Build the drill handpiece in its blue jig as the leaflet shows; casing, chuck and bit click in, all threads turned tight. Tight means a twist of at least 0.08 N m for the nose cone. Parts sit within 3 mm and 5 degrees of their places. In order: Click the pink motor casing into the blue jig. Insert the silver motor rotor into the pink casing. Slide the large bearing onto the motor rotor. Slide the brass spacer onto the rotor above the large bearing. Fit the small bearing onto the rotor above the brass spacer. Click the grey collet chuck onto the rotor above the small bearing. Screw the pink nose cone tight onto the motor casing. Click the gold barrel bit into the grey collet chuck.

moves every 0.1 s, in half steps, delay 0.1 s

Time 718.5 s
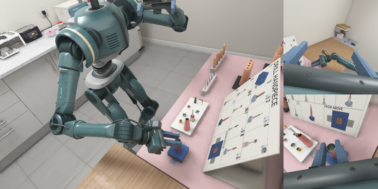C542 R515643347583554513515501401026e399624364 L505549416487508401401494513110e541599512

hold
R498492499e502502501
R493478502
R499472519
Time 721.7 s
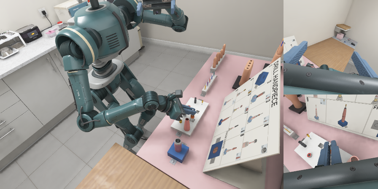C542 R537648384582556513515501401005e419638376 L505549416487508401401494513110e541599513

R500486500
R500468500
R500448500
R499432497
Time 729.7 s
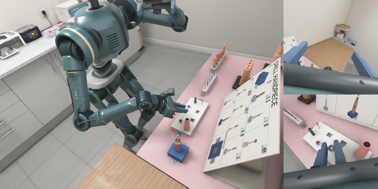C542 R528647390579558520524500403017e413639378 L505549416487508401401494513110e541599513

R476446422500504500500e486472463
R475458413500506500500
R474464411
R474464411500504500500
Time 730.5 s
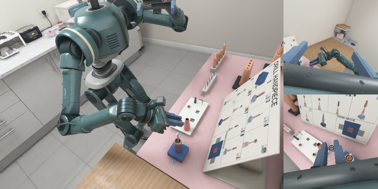C542 R518628355580558514517500401017e406626363 L505549416487508401401494513110e541599513

R490506464
R496518488
hold
R500504500
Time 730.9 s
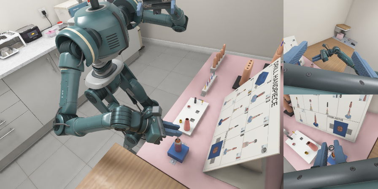C542 R515629346580558513515501401017e404624361 L505549416487508401401494513110e541599513

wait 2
R500502500
R500504500
R500510500
R500516500
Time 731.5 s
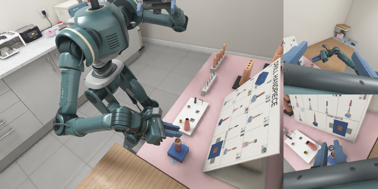C542 R515630346580558513515501401017e404624362 L505549416487508401401494513110e541599513

R500524500e499512513
R500536500e499516515
R500552500e496516516
R500566500e496516516
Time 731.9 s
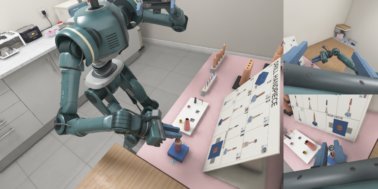C542 R515632346582556512515500401017e403626364 L504549416487508401401494513110e541599513

R500568500e497516514
R498564499e499514513
R498562499
R498558499499500508500
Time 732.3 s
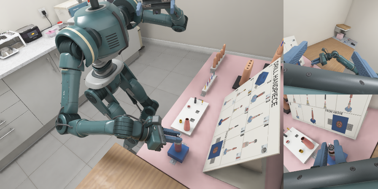C542 R515639346582555512515500401017e403628366 L504549416487508401401494513110e541599513

R498546499
R498542499
R498536499
R498528499
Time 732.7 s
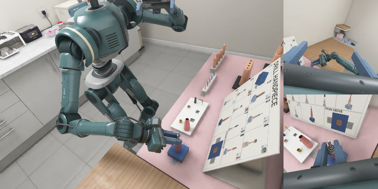C542 R515641346583554512515499401017e402629367 L504549417487507401401494513110e541599513

R498522499
R498516499501500509500
R498514499
hold
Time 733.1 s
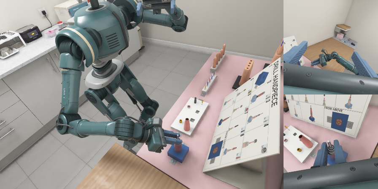C542 R515641346582556512515499401017e402629366 L505549416487508401401494513110e541599513

hold
R498508499
R498504499500500504513
R498502499
hold
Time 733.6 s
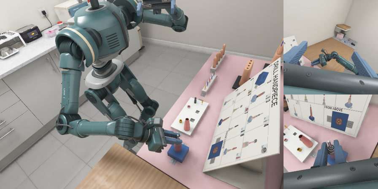C542 R515641346581557512515500401018e403628366 L505549416487508401401494513110e541599513

hold
R498498499
R485492499
R470488499
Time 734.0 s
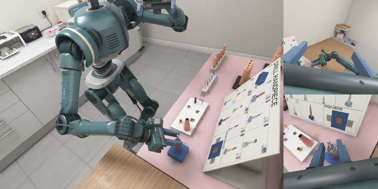C542 R515641346580558512515500401030e403628366 L505549416487508401401494513110e541599513

R462488515500498500500
R463492535500496500503
R490508560500494500500
R521528579500494500500
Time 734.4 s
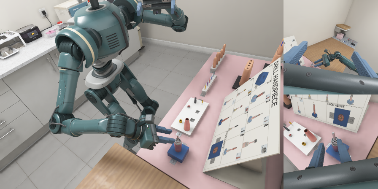C542 R508639350580558513516500401033e395626367 L505549416487508401401494513110e541599513

R539538590500494500500e525536529
R539538590500494500500e531538531
R532536585500494500500e527534532
R525534576500494500503e520528531
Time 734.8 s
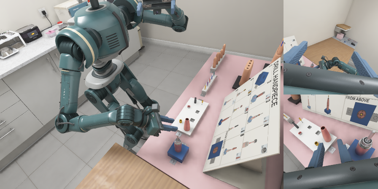C542 R514645368580558517521500402033e399633372 L505549416487508401401494513110e541599513

R515528557
R507520537502498501500
R502510518
hold
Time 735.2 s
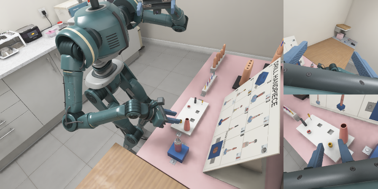C542 R518651381579558519523500403036e401638378 L505549416487508401401494513110e541599513

hold
hold
hold
R508512501500500500495
R518524505500500500490
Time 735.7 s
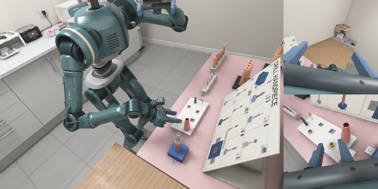C542 R518652381579558519523501403034e401638378 L505549416487508401401494513110e541599513

R521528506
R519528505
R514524503
R510516502
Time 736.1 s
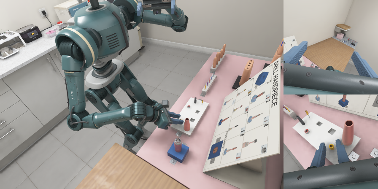C542 R522658383579558520524501403026e405640380 L505549416487508401401494513110e541599513

R506508502
hold
hold
R498500499499500502475
hold
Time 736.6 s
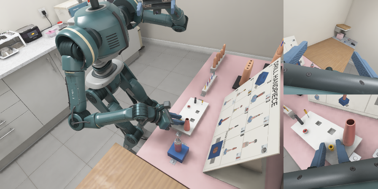C542 R523659383579558520524501403026e406640381 L505549416487508401401494513110e541599513

R500500500
hold
R500498500
R500484500
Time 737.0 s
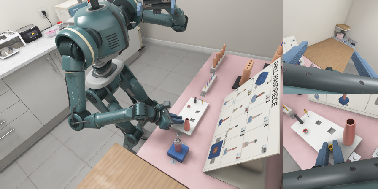C542 R523659383579559519524501403012e406640381 L505549416487508401401494513110e541599513

R501464498
R501436498
R499416491
R494412472501502498500
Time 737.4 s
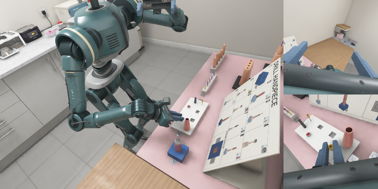C542 R523651383579559519523500403012e407639378 L505549416487508401401494513110e541599513

R490418447501504498500
R485436426500504500500e501470464
R480452411500506500500e496470466
R479462404500506500500e491470469
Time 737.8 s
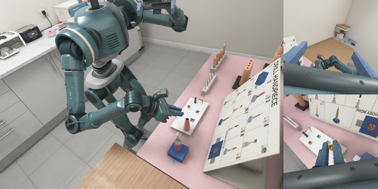C542 R521635372579558517521500402012e409633370 L505549416487508401401494513110e541599513

R481466405500506500500
R483474414500506500500
R485488428500506500500
R491504456
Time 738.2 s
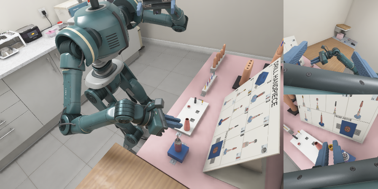C542 R517628352580559514517501401012e407627364 L505549416487508401401494513110e541599513

R496518483
R501516498
hold
R499502502
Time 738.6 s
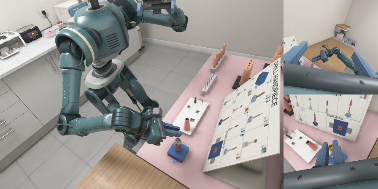C542 R515630346580559513516501401012e406626363 L505549416487508401401494513110e541599513

hold
hold
hold
R498502499499500502500
R498508499
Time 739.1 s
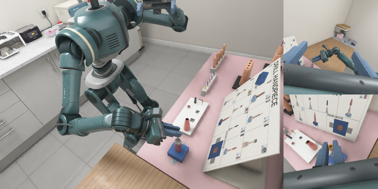C542 R515630346580559513516501401012e406626364 L505549416487508401401494513110e541599513

R500514500
R500520500
R500526500
R500532500
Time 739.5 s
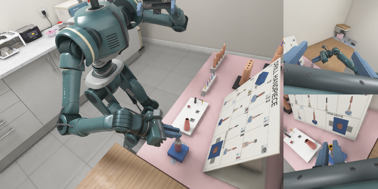C542 R515633346579559513516500401012e405627364 L505549416487508401401494513110e541599513

R500534500
R500534500
R500530500
R498534499
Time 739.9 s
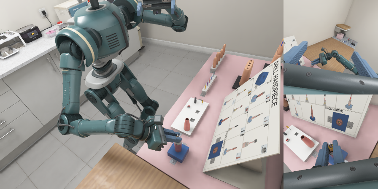C542 R515639346580559513516500401012e404629366 L505549416487508401401494513110e541599513

R498542499
R498544499
R500536500e503510508
R500526500
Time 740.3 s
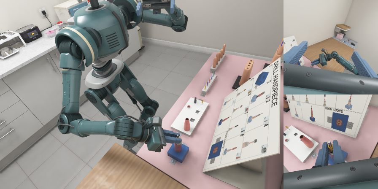C542 R515640346582556512515499401012e403630367 L504549417487508401401494513110e541599513

R500518500
R498512499
R498506499
hold
